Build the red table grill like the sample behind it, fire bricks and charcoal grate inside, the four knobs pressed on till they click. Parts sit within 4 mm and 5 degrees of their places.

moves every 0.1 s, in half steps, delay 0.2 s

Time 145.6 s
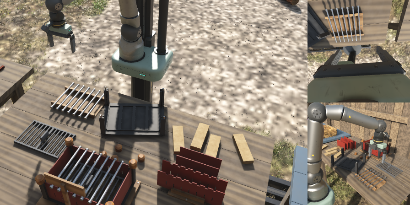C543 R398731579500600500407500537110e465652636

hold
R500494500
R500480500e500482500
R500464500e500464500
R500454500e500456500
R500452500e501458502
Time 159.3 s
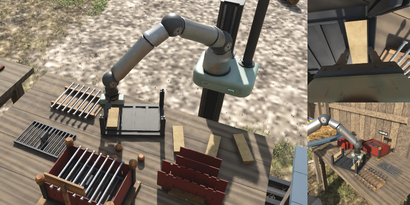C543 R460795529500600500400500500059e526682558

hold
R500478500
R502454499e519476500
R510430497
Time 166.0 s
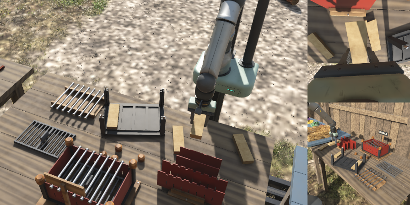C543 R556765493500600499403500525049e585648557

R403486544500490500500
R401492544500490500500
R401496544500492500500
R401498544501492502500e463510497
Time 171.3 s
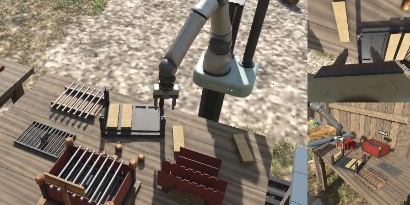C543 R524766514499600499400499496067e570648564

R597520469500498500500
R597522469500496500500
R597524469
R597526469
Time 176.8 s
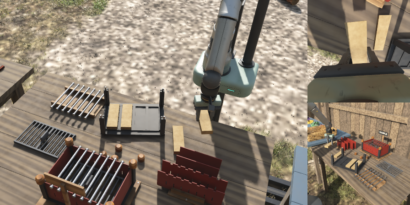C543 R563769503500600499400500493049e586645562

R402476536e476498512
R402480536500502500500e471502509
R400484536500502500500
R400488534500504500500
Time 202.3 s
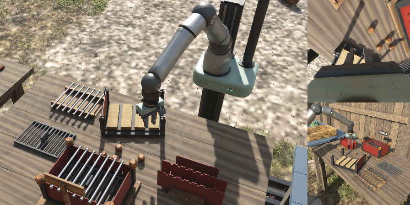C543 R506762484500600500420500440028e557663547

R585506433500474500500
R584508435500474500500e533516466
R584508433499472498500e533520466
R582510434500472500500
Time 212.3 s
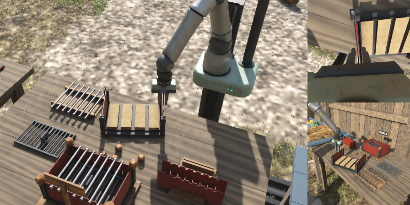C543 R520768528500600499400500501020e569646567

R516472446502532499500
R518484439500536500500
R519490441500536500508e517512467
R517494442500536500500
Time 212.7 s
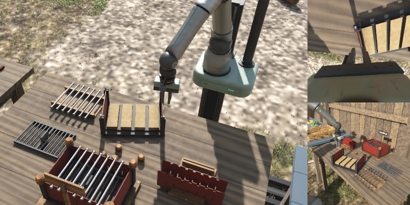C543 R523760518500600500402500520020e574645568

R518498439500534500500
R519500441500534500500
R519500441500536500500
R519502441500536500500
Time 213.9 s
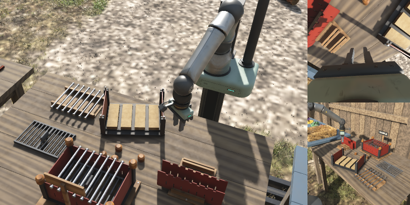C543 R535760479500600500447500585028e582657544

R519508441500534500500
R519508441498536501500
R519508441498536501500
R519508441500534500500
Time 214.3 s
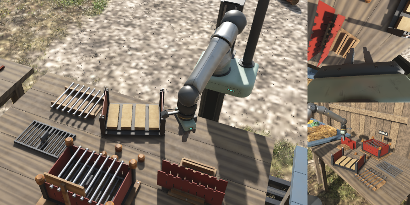C543 R539762467500600501472500596028e585665536

R516508440500534500500
R518510439500536500500
R519510441500536500500
R520510443498534501500
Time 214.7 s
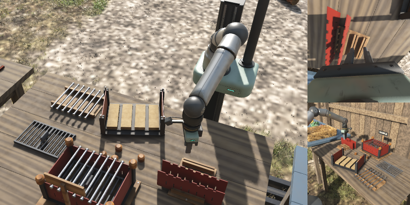C543 R543763453500600500499500600028e587674528

R518510444498534501500
R515512449500530500500
R511512456500524500500
R507510470498518501500
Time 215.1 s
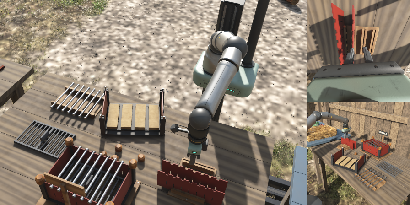C543 R547766441500600500525500597028e587685520

R507508481498512501500
R503504491
R501502496500502500500
R500500500
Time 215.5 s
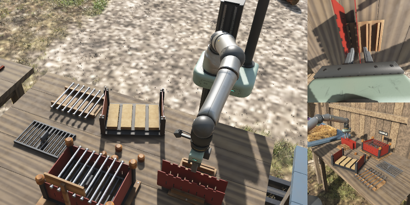C543 R549768435500600500537500593028e586693516

hold
R500502500
R498514501
R498530501499500498500
R498540501
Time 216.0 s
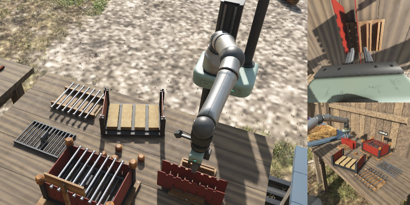C543 R549768435500600500537500593028e586694516

R500544500
R502544499
R500540500
R500532500
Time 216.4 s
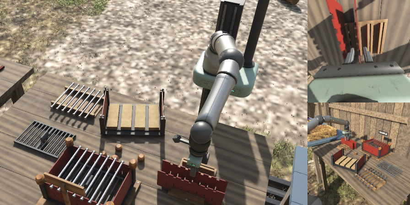C543 R549775435500600500537500593028e585697515

R500522500
R500512500
hold
hold
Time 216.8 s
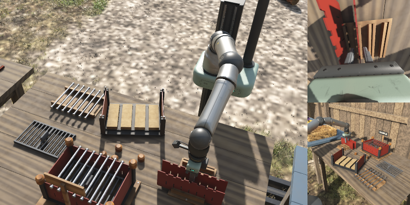C543 R549783435501600500537500593028e585700514

R500498500500500500472
hold
hold
hold
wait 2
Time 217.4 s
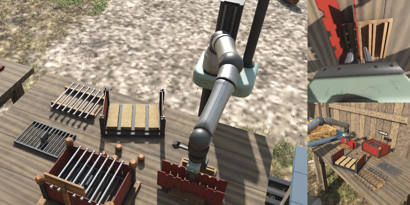C543 R549783435501600500537500593016e585700514

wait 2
R500478500
R501456502e508482506
R497428505
R492416515500498500500
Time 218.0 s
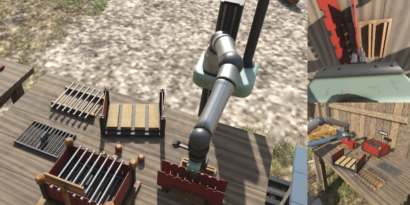C543 R549781435501600500537500593003e585700514

R477414539500496500500
R466424564500494500500
R459440581500494500500
R452452587500494500500
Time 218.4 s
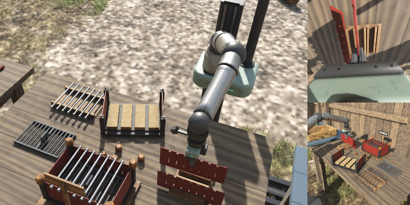C543 R545765441501600500535500594003e586689518

R449462590500492500500
R450468592500492500500
R450474594503492501500
R450478594502492499500
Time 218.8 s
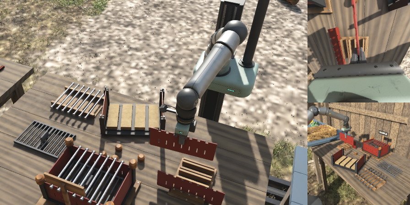C543 R535756460501600499530501596003e586672529

R448480594500492500500
R446482595500492500500
R450486594500492500500e486466540
R450488594500492500500
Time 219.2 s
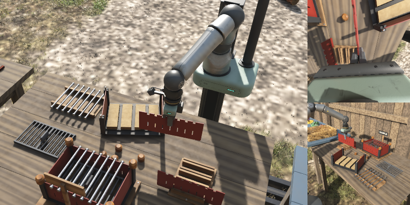C543 R524752481500600500523500597003e583661540

R450488594500492500500
R446486595500492500500
R448488592500492500500
R450488594502492499500
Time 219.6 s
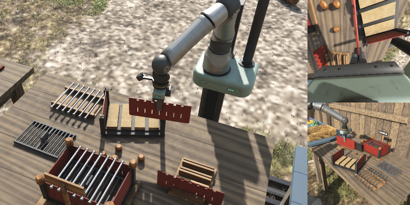C543 R513750501501600499517500599003e579654549

R450490594502492499500
R448490594500492500500
R446490595500492500500
R448488594501492502500
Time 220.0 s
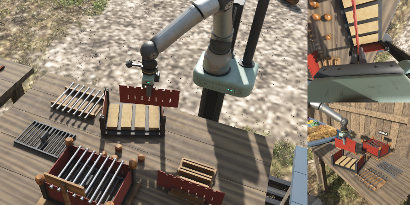C543 R501748522501600500510500600003e574649558

R452490591501492502500
R454492586500492500500
R462494571500494500500
R471498553500496500500
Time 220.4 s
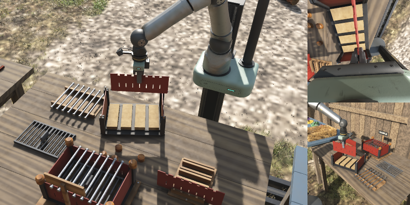C543 R490747542500600500503500600003e568647565

R483504531
R492510513
R499512503
R503512501
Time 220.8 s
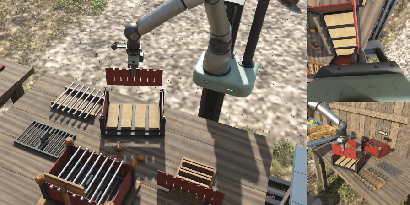C543 R484748552500600500501500600003e564647568

R500506500
hold
hold
hold
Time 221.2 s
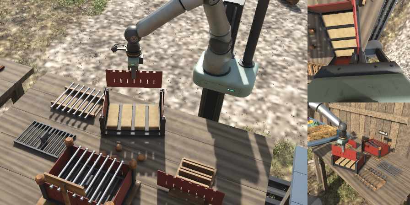C543 R484751553500600500501500600003e562648567

R500506500500498500500
R500514500
R500516500
R500514500
R501512502
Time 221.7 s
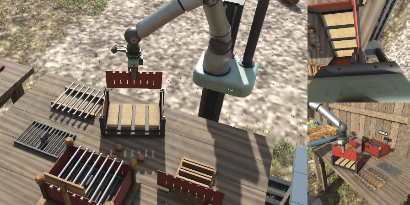C543 R484752552500600500500500600003e562649567

R501512502
R500512500
R500510500
hold
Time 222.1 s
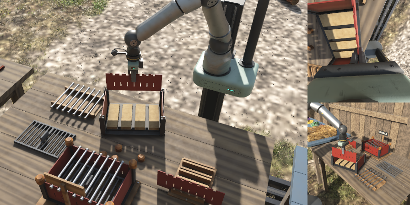C543 R484756553500600500500500600003e560650565

hold
R500496500
hold
R500498500
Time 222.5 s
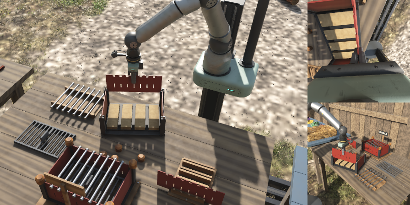C543 R484758553500600500500500600003e559651565

R500512500
R500530500e488514483
R500548500
R502556499
R501558502
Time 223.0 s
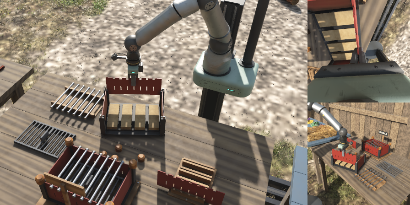C543 R484763553500600500500500600003e558652563

R500554500
R500542500
R503530501
R503520501
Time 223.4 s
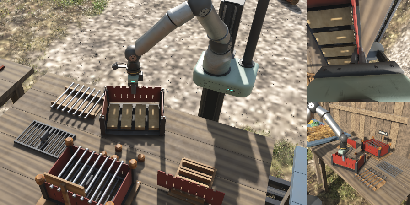C543 R484776552500600500500500600003e552657559

R500512500
R500504500
hold
hold
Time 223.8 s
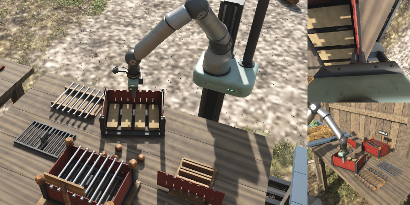C543 R484781553500600500500500600003e550660558

R500502500500500500517
hold
hold
hold
hold
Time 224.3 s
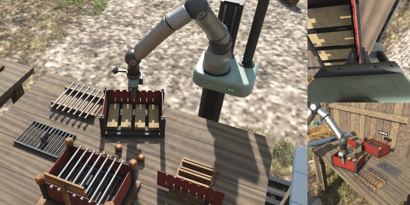C543 R484781553500600500500500600020e549660557

hold
hold
R500484500
R500468500
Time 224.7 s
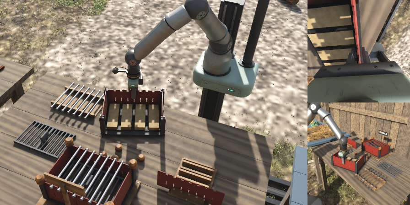C543 R484781553500600500500500600020e549660557

R500456500
R502452499
R500450500
R500454500
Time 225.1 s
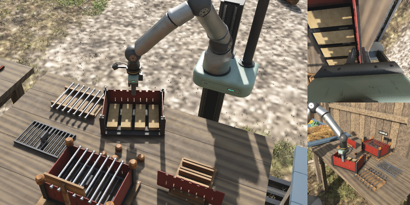C543 R484774553500600500500500600020e552657559

R500466500
R500476500
R500488500
hold
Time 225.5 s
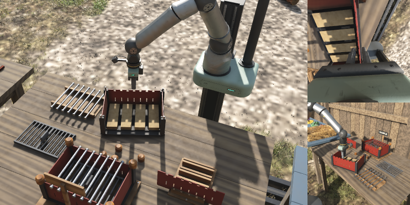C543 R484765553500600500500500600020e557653562

hold
hold
B500509500
B500523500
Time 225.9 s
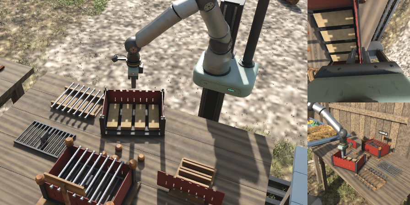C543 R484764553500600500500500600020e557653563

B500532500
B500530500
B500518500
hold
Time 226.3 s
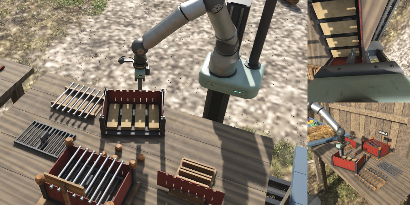C543 R494764549500600500500500600020e565653559

hold
hold
hold
hold
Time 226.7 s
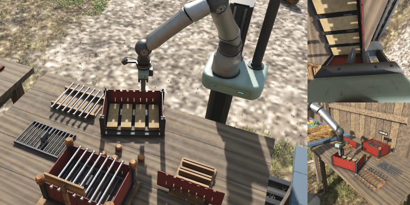C543 R496764548500600500500500600020e569653558

R507498481500502500500
R516496459500504500500
R527496435500506500500
R533498418500508500512
